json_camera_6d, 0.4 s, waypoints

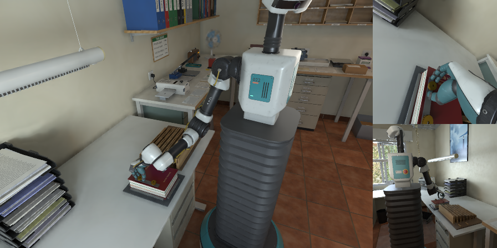R -238 273 1058, 4 86 51, -80 -28 54, 32, tips 15 23 125, 24 70 126, 6 70 125, -10 41 64, -22 40 57. Base. Camera 864, -4 -86 -51
{"arm": {"position": [-0.238, 0.273, 1.058], "rotation": [-0.604, 0.429, -0.671, -0.796, -0.281, 0.536], "gripper": 0.032, "thumb": [0.015, 0.023, 0.125], "index": [0.024, 0.070, 0.126], "middle": [0.006, 0.070, 0.125], "ring": [-0.010, 0.041, 0.064], "little": [-0.022, 0.040, 0.057]}, "base": [0.000, 0.000, 0.000]}

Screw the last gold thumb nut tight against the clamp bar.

{"arm": {"position": [-0.240, 0.272, 1.059], "rotation": [0.208, 0.496, -0.843, -0.977, 0.139, -0.159], "gripper": 0.032, "thumb": [0.015, 0.023, 0.125], "index": [0.024, 0.070, 0.125], "middle": [0.006, 0.070, 0.125], "ring": [-0.010, 0.040, 0.065], "little": [-0.021, 0.039, 0.060]}, "base": [0.000, 0.000, 0.000]}
